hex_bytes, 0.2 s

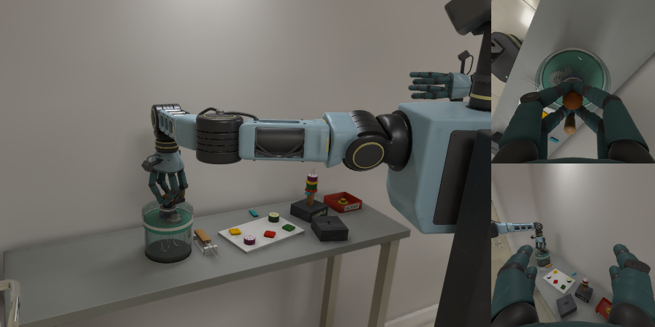R 473 171 1221, -96 7 28, 27 -2 96, 112, tips 19 -66 131, 19 66 131, -19 66 131, -19 -66 131. L -186 484 1100, 0 100 0, -88 0 48, 0, tips 20 7 130, 19 -9 130, -19 -8 129, -19 7 130. Base. Camera 648, 2 33 95, 100 -5 0

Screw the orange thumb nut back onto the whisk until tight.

80080080080080080000080080080080080080080080080080080080080080080080380D8E7FFF7FF81480B8007D78218007D981480082A812800800800
